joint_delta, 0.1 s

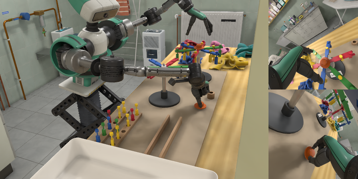R joints 103 22 -101 50 135 -66 -92, 653 -69 36, 23 7 -97, -25 97 1, 15, tips 15 25 124, 15 67 125, 6 44 66, -10 40 58, -21 40 52. L joints 117 59 -76 100 75 -92 48, 562 274 266, 0 -1 -100, -98 -18 0, 96, tips 15 12 123, 21 -106 124, 4 -106 125, -13 -107 122, -28 -104 102. Torso joints 194. Base. Camera 851 -1135 640, -40 80 -44, 91 42 -7

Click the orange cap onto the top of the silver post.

R542501473506528496522485t501507499i501493499m500500498r499501499l500501499 L502500501500501498500500 T499 B500500500
